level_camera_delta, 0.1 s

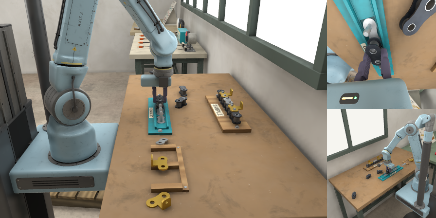R -2 375 948, 0 100 1, 100 0 4, 24. Camera 422, 0 40 92, 100 0 0

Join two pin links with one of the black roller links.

R500505500500500500491
